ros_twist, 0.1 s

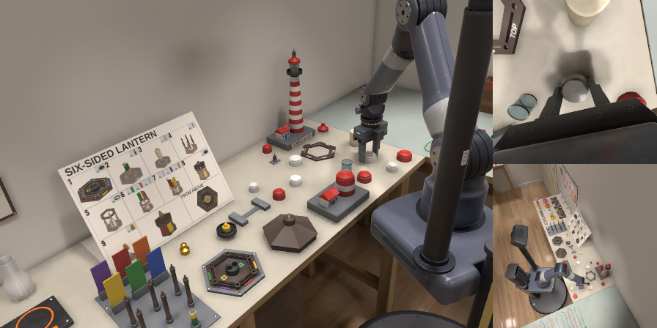R 453 -22 16, -1 1 -100, 20 -98 -1, 51. Base. Camera -595 733 772, 82 -25 -52, -34 -94 -8

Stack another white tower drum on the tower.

twist: {linear: {x: -0.004, y: -0.003, z: 0.044}, angular: {x: 0.00, y: 0.00, z: 0.00}}
gripper: {position: 0.041}
cmd_vel: {linear: {x: 0.000, y: 0.000}, angular: {z: 0.00}}
